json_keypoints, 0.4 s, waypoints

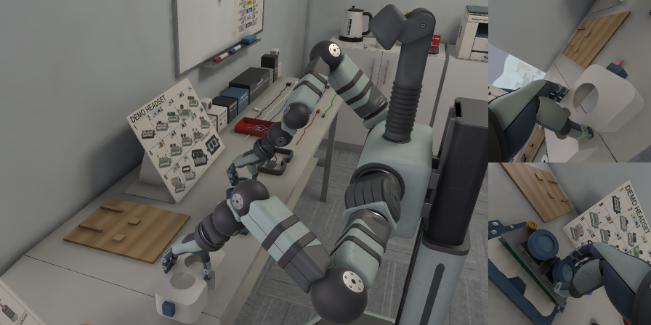R 452 13 83, 3 -5 -100, 100 10 3, 45, tips 12 11 104, 18 67 105, 4 70 105, -10 64 102. L 415 416 89, 2 1 -100, -100 0 -2, 74, tips 13 4 104, 17 -84 106, 3 -83 105, -11 -83 102. Base. Camera 46 1076 752, 31 -83 -47, -93 -37 3
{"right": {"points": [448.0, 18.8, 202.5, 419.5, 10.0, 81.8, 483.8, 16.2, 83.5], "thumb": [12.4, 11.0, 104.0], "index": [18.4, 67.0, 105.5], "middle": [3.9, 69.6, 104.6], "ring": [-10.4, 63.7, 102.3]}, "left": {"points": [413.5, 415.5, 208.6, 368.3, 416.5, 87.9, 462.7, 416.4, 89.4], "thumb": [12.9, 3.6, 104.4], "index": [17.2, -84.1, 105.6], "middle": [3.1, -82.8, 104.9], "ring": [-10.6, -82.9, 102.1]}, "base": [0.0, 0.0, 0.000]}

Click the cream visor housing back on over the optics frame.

{"right": {"points": [449.9, 19.5, 201.1, 426.8, 16.8, 80.8, 475.3, 9.1, 81.7], "thumb": [15.2, 24.1, 103.0], "index": [17.8, 59.3, 104.7], "middle": [3.8, 66.8, 104.3], "ring": [-10.7, 62.7, 102.9]}, "left": {"points": [413.7, 415.4, 208.8, 375.8, 416.5, 88.2, 455.4, 416.4, 89.5], "thumb": [10.9, -7.4, 105.4], "index": [17.3, -79.9, 106.6], "middle": [3.0, -78.1, 105.1], "ring": [-10.4, -80.6, 102.3]}, "base": [0.0, -0.2, 0.000]}
